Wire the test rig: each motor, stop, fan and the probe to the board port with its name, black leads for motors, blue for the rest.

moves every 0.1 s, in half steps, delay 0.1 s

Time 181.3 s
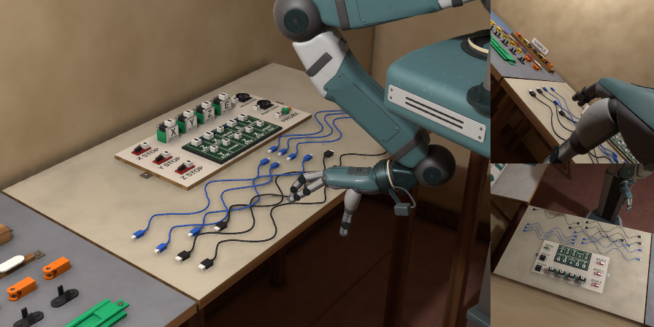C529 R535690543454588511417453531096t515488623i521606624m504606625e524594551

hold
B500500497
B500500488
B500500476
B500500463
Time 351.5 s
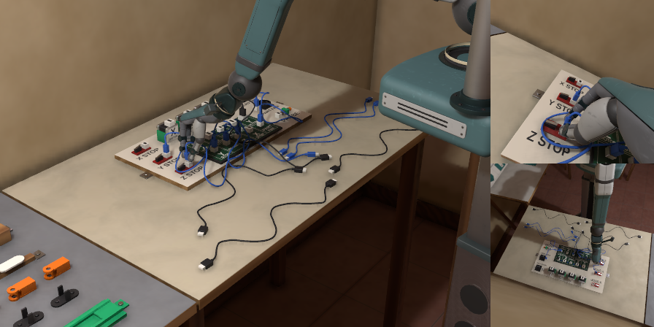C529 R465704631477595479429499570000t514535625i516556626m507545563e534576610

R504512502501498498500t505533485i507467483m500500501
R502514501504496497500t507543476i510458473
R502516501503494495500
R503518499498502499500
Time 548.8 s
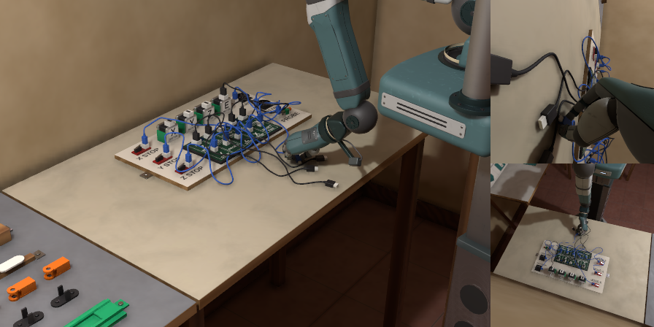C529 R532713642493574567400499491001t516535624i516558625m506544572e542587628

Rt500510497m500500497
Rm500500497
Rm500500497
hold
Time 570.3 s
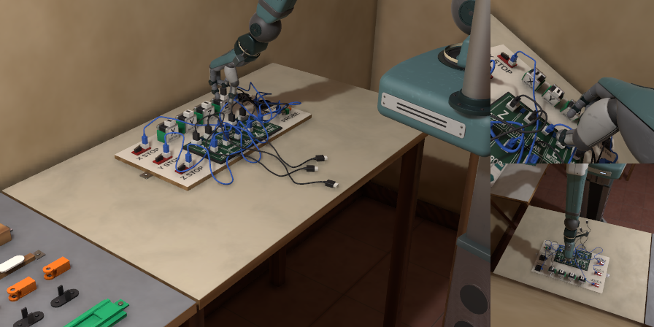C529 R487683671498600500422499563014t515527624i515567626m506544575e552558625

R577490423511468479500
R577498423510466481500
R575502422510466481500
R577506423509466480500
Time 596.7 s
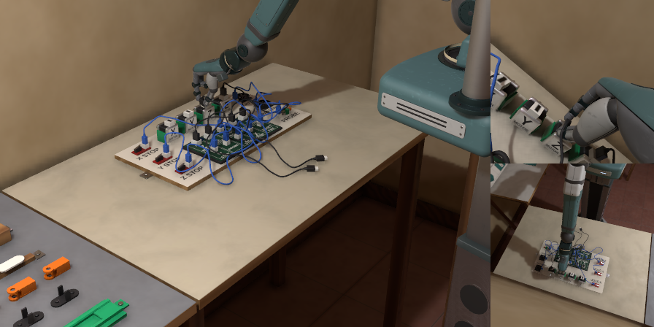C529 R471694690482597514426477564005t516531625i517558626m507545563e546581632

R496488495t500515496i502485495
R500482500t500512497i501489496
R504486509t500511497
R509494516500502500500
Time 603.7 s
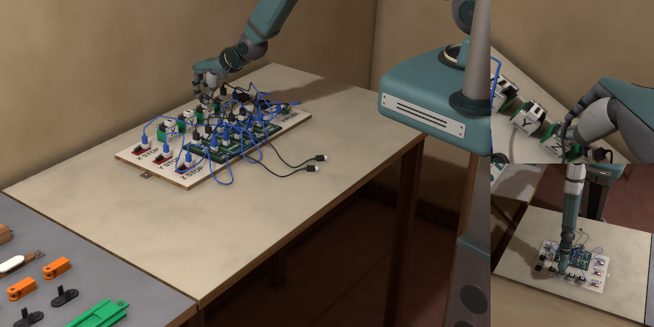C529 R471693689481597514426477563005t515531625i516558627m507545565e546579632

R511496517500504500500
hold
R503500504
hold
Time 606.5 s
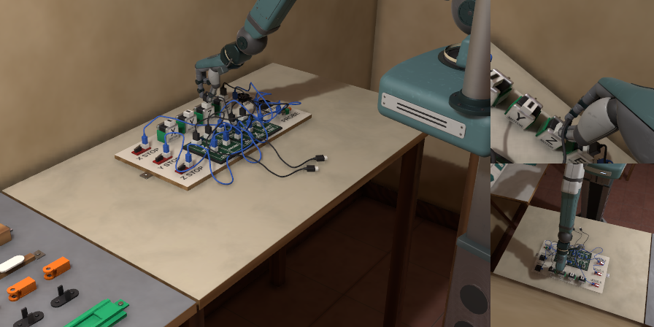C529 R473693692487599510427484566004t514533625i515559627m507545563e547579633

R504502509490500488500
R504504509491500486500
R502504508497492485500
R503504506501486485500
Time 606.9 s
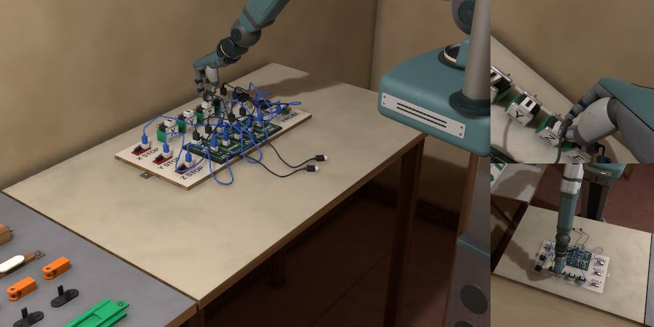C529 R473693694495600504426494566004t515532625i515559627m507545563e548581634

R504506505498496492500
R504506505492510502500
R504506502496506503500
R500508500502494496500
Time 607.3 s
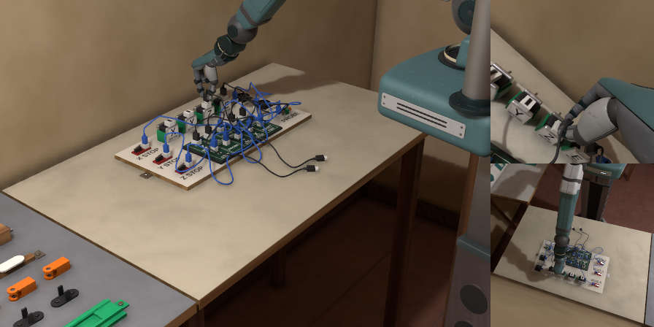C529 R473693694498600502425497566004t515532625i516558627m507545563e547582634

R498508499502494496500
R502508501497502501500
R503506504499504502500
R504506505501500498500
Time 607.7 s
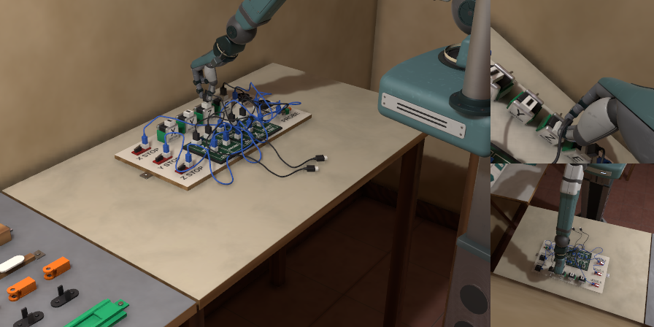C529 R473693694498600502424497565004t515532625i516558627m507545563e547582634

R504508502501498498500
R504508502
hold
hold
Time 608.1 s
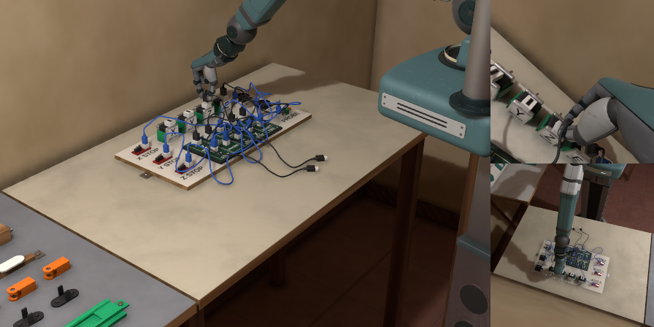C529 R473694694499600503424497564004t515532625i516558627m507545563e547583634

R503508504t503528489i506471487m500500501
R503508504501498498500t505541480i509459476
R503510504504494497500t506545476i510456472
R501512503505492496500i510456472m500500499
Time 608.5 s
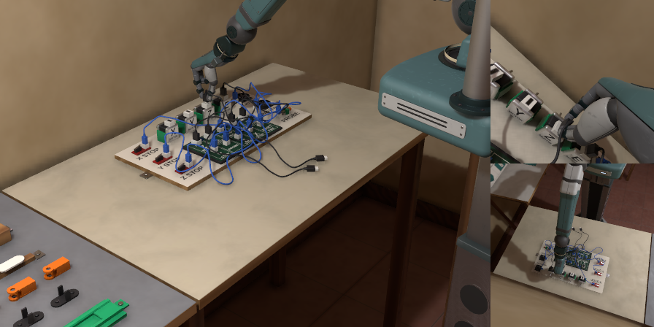C529 R473694694499600504423497564003t516533625i516558627m507545564e547583634

R503514504498502499500
R504516505494510503500
R505516503497504501500
R503518499505492496500
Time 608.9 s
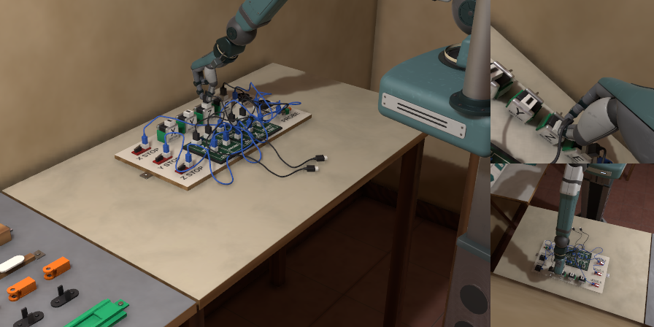C529 R473695694499600502424497565003t516533625i516558627m507545563e547584634

R503518499504494497500
R504520502500502500500
R504520502497504501500
hold
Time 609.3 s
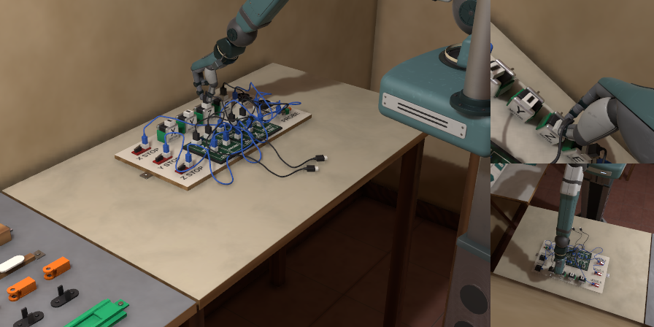C529 R473695694499600504423496563003t516533625i516558627m507545563e547584634

R504520502
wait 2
R504516502496504500500t504533485i507466482m500500502
R505512503494508503500t501512495i502489494m500500504
R505506503495508502500t500496499i500507498m499499510
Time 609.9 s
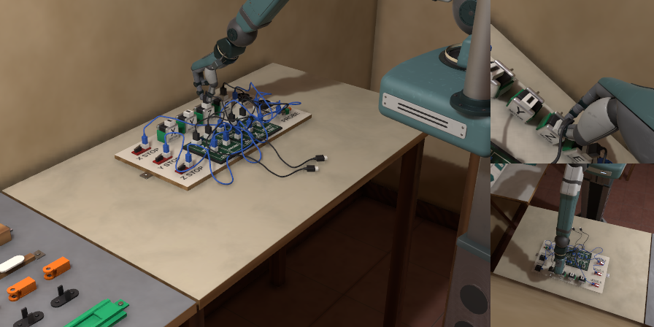C529 R473695694498600503424497565003t515533625i516558627m507545563e547584634

R505500503497504501500t500493500i499509499
R505490507t500492500i499509499
R507478508t500493500i499506500m500500502
R511472513500502500500t500495500i500502500m500500501
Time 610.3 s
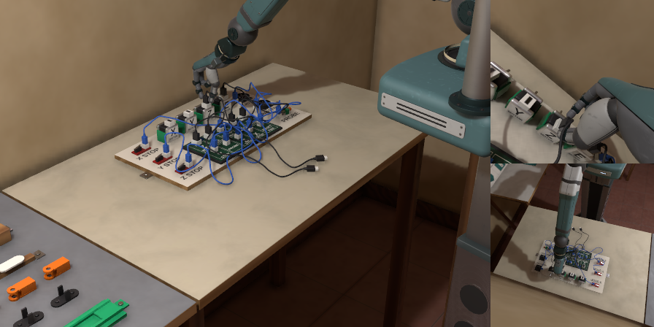C529 R474695695498600501426498567011t515528624i515566625m506544573e548583634

R513466514500504500500i500499500m500500501
R518452505499506502500t500500501
R526438489498508504500t500502500i500499500
R552444466495514509500t500503500
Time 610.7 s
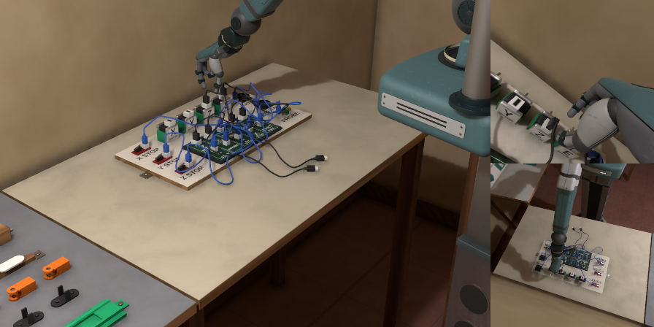C529 R476687697497600501428497569017t515524624i515567625m506544574e550577634

R579462449492520514500
R596482438492526516500
R601496434491526518500
R601502434491528518500
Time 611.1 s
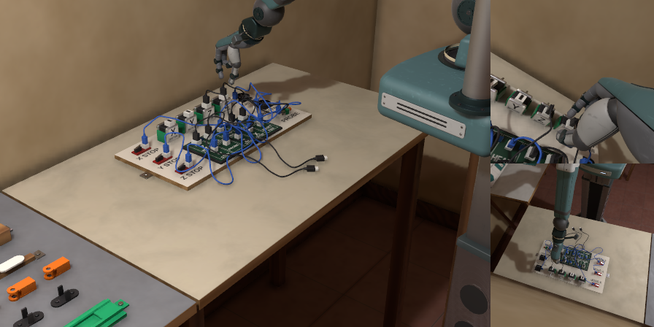C529 R490679687488599498438494578014t515526624i515567625m506544574e556559631

R601502434491528518500
R601502434491528518500
R601504434491528518500
R598508434490528519500
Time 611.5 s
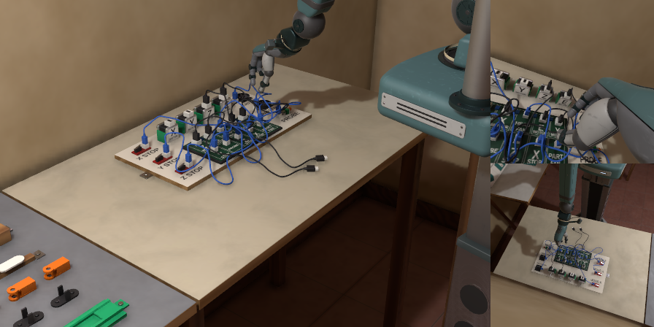C529 R510679674474596495455492589014t515527624i515567625m506544574e562549629

R597516434490528519500
R595532437491528518500
R591550440492526516500
R582566444492524516500
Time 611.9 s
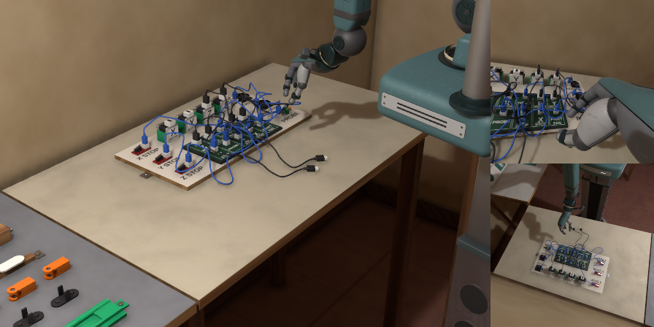C529 R529682660460592496475493596014t515527624i515567625m506544574e565549631

R576576447492524516500
R575580449494524515500
R575578452494524515500
R565564458495520513500
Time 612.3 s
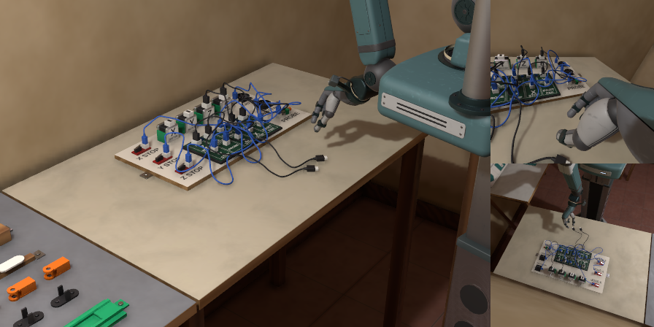C529 R545696649449586499492497600014t515527624i515567625m506544574e562569642

R550550465496516512500
R529528479499510506500
hold
hold
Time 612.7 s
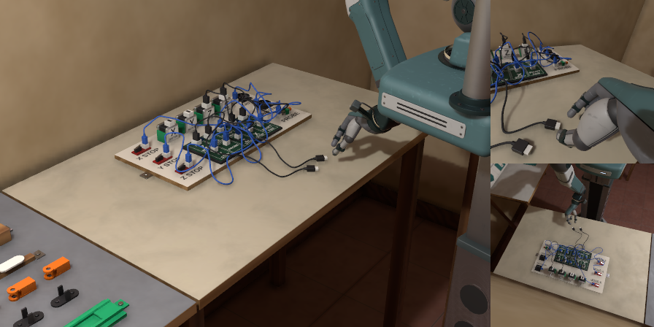C529 R555706642443582503504499600014t515527624i515567625m506544574e562589648

hold
R491502504499496497500
R480504508500492496500
R469506511501490494500
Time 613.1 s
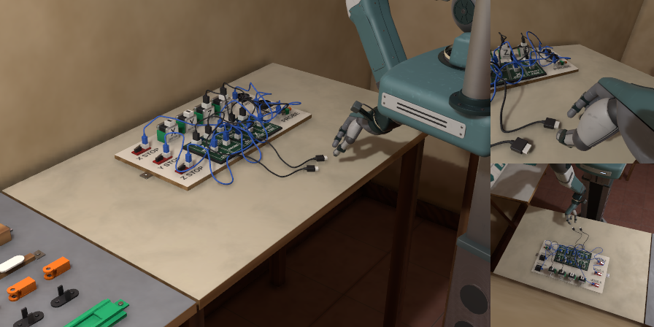C529 R555706642443582503503499600014t515527624i515567625m506544574e562588648

R467508512501488494500
R470514509500490496500
R478520504499494497500
R484524500498496499500
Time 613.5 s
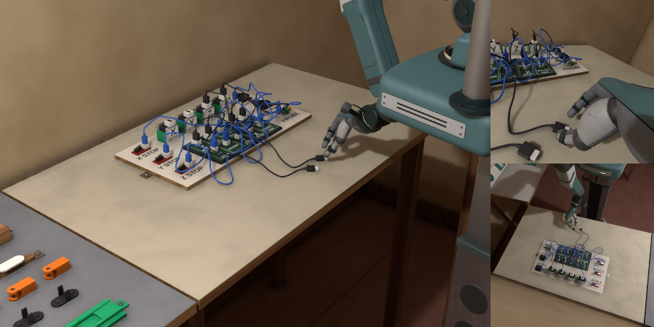C529 R549708644446584499496499600014t515527624i515567625m506544574e559586646

R485524499500496500500
R489518499
R496510500
R502506501
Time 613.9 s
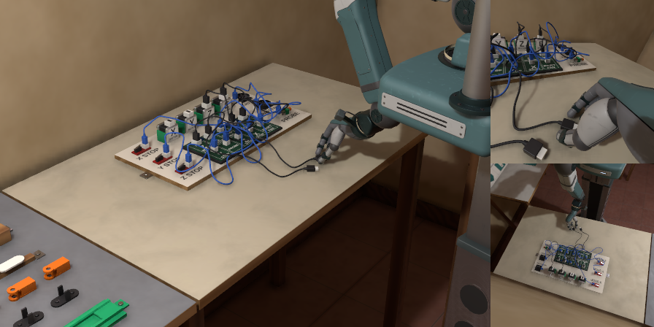C529 R546713644447585497493499600014t515527624i515567625m506544574e557589645

hold
hold
R499504502
Rt499505499i501494499
Rt500514496i502486496m500500497
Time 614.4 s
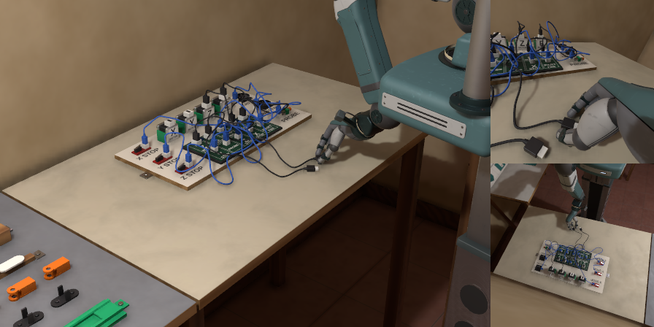C529 R546713644447585497493499600012t516528624i515567625m506544574e557590645

Rt500516496i502485496
Rt499507499i500495499m500500497
Rt499506499i500495499m500500497
Rt499507498i501493498m500500497
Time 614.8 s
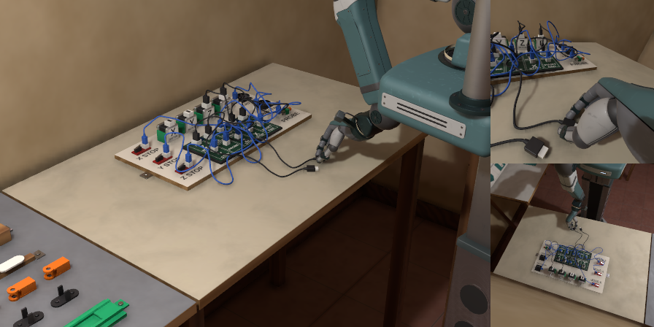C529 R546713644447584497493499600004t517533623i516561624m506544571e557590645

Ri501492498m500500497
Rt499508498m500500497
R501502503501498498500m500500497
R499502502502494492500m500500497
R499500502502486483500i501492498m500500497
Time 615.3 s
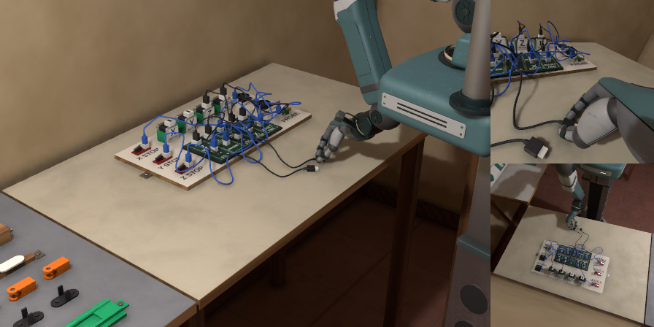C529 R546713644447585497493499600004t517533623i516560624m506544567e557590645

R498500504504482480500
R498500504504482480500
R497500501503482481500t497509497m500501498
R497500501504480480500
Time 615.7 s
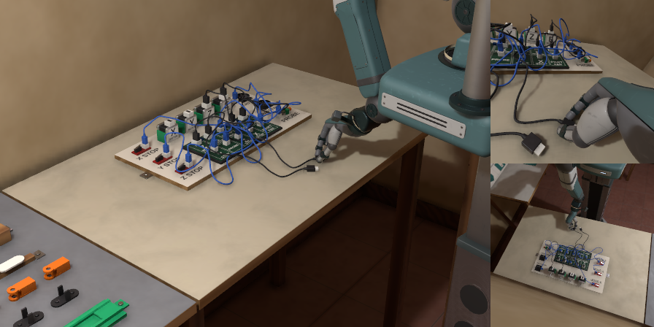C529 R546713644458590494482498598004t518533624i516560624m506544564e557585644

R497502501504478480500
R498502499506476480500
R496502498508474481500
R496502498509474480500i502491497
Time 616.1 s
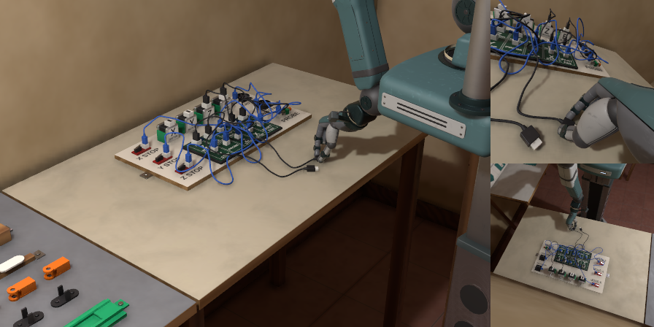C529 R545713645471595492468498595004t517534623i516561625m506545562e557580642

R496502498508474481500
R498500499507476483500
R500496500504484488500
R500488500
